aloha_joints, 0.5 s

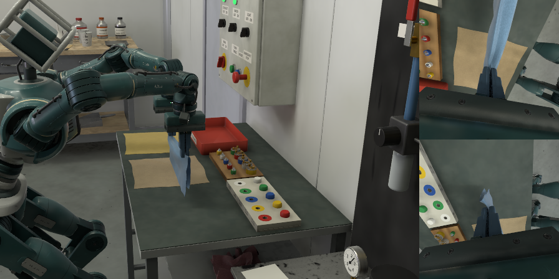R joints -39 134 42 94 122 -84 -59, 464 -304 172, -1 0 -100, -100 -1 1, 2. L joints 117 -11 -103 58 -58 90 -24, 459 -114 173, 0 0 -100, -100 -1 0, 2. Torso joints 246. Base. Camera 216 -1562 679, 23 91 -34, 97 -24 1
[2.042, -0.186, -1.802, 1.019, -1.013, 1.565, -0.412, 0.02, -0.679, 2.332, 0.741, 1.644, 2.137, -1.458, -1.036, 0.02, 0.246, 0.000, 0.000, 0.000]

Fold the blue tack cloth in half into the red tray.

[2.042, -0.187, -1.802, 1.018, -1.013, 1.566, -0.412, 0.03, -0.678, 2.331, 0.740, 1.644, 2.137, -1.458, -1.037, 0.03, 0.246, 0.003, 0.084, 0.002]
